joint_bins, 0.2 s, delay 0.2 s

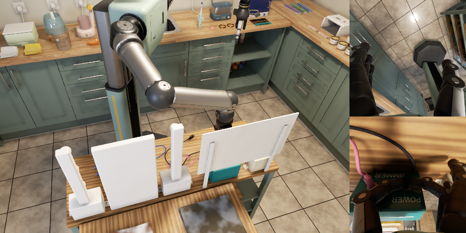R joints 77 48 -96 87 -72 -22 86, 584 -363 39, 18 -19 -97, 75 66 1, 8, tips 0 -16 129, 23 77 145, 0 10 130, -23 78 145. L joints -31 135 18 104 -59 31 -138, 502 417 275, 0 0 -100, 0 -100 0, 126, tips 0 76 145, 23 -74 147, 0 -74 147, -23 -74 147. Torso joints 829. Base. Camera 572 -1122 994, -21 69 -70, 95 30 1

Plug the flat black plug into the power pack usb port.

131 138 131 148 128 128 119 46 128 127 129 128 138 122 128 131 128 128 142 120 128 128 128 128 128 128 128 255 128 128 128 128 128 128 128 128 128 128 128 128 128 128 128 128
